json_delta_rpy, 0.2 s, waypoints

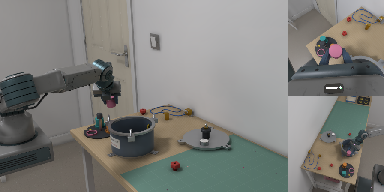R 449 -104 179, 36 53 -77, 83 -56 0, 39. Camera -119 -1379 645, 48 82 -31, 86 -51 -5

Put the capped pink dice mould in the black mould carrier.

{"arm": {"position": {"x": -27.6, "y": 33.6, "z": -35.1}, "rotation": {"roll": 0.0, "pitch": 0.0, "yaw": 6.0}, "grip": 0.32}}
